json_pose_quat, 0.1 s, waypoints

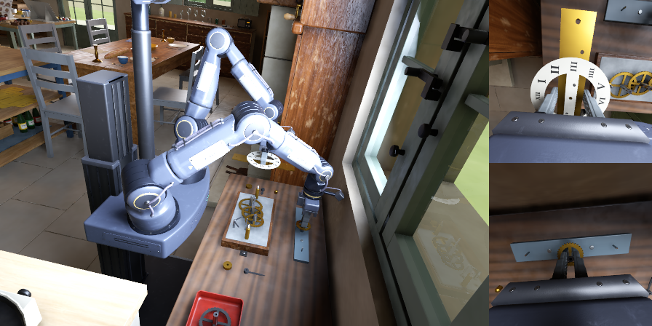R 550 29 57, 0 0 -100, 1 -100 0, 12. L 359 249 150, -1 0 -100, 0 -100 0, 48. Base. Camera 404 -833 750, -10 86 -50, 98 18 12
{"right": {"position": [0.550, 0.029, 0.057], "rotation": [0.001, 1.000, 0.003, -0.001], "gripper": 0.012}, "left": {"position": [0.359, 0.249, 0.150], "rotation": [0.000, -1.000, -0.001, 0.003], "gripper": 0.048}, "base": [0.000, 0.000, 0.000]}

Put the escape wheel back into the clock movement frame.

{"right": {"position": [0.550, 0.030, 0.061], "rotation": [-0.001, 1.000, 0.005, 0.000], "gripper": 0.000}, "left": {"position": [0.358, 0.248, 0.153], "rotation": [0.000, -1.000, 0.007, 0.002], "gripper": 0.038}}
